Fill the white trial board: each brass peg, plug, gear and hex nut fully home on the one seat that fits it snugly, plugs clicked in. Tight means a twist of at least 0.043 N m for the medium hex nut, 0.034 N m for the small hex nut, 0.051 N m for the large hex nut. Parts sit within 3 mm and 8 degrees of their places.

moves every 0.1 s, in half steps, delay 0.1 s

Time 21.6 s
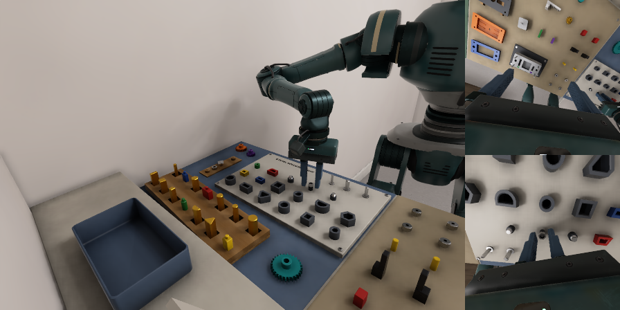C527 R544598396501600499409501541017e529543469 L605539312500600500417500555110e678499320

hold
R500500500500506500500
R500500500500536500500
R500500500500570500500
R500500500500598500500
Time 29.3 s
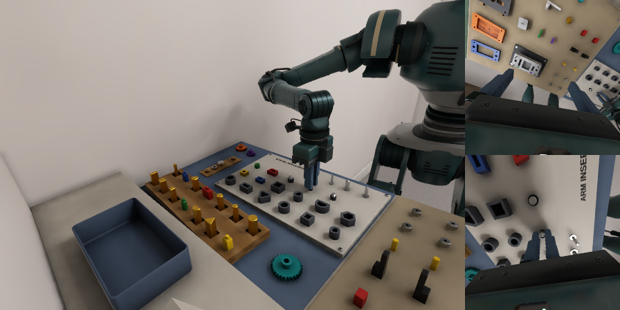C527 R545599396501600499587500549012e531548470 L605539312500600500417500555110e678499320

R500500500498622499500
R500500500500622497500
R500500500500624497500
R500500500501624498500
R500500500501624498500
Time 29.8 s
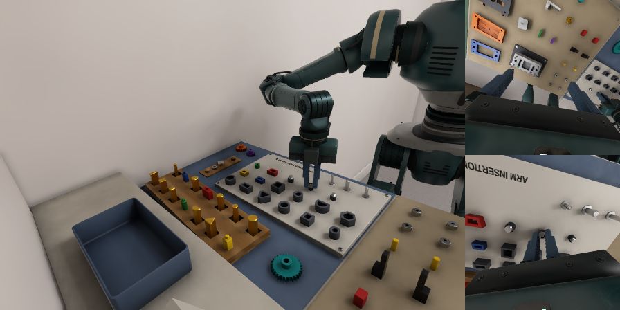C527 R545599396501600499582499443012e533551470 L605539312500600500417500555110e678499320

R500500500501622498500
R500500500501622498500
R500500500500622500500
R500500500500624500500
R500500500500620497500
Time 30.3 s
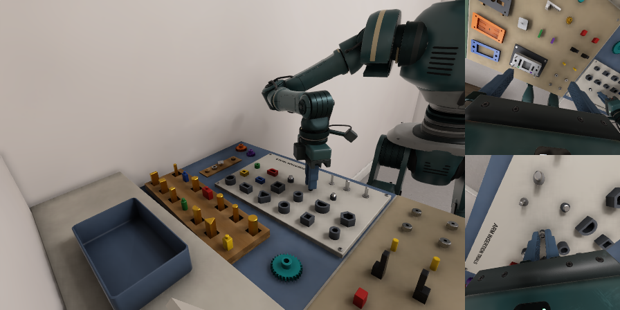C527 R545599396501600499485499401012e535555469 L605539312500600500417500555110e678499320

R500500500500606497500
R500500500501588498500
R500500500500566500500
R500500500500546500511
R500500500500524500500
